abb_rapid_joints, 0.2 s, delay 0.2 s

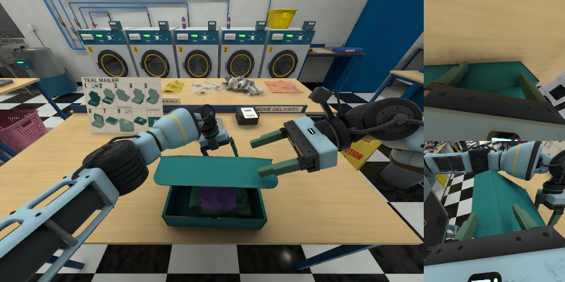R joints 110 65 -77 126 -50 45 -38, 404 -107 277, 2 89 -46, 100 -5 -5, 78. L joints 102 -3 -78 36 -80 85 -148, 587 -48 55, -25 -39 -89, -3 -91 41, 110. Torso joints 420. Base. Head 0 42. Camera 191 0 515, 74 0 -67, 0 -100 0
T_ROB_R: MoveAbsJ [110.3,65.2,-76.5,125.9,-50.2,45.3,-37.7], vmax, fine, tool0;
T_ROB_R: g_MoveTo 77.8;
T_ROB_L: MoveAbsJ [102.2,-3.5,-78.1,36.2,-80.3,84.5,-148.2], vmax, fine, tool0;
T_ROB_L: g_MoveTo 110.0;
Set_torso [420.3];
Set_base [0.0,0.0,0.0];
Set_head [-0.1,42.0];

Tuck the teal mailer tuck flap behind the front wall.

T_ROB_R: MoveAbsJ [111.9,64.8,-78.7,126.1,-50.3,44.0,-37.7], vmax, fine, tool0;
T_ROB_L: MoveAbsJ [102.3,-3.4,-78.0,36.5,-80.3,84.6,-148.0], vmax, fine, tool0;
Set_base [0.0,-0.1,0.0];
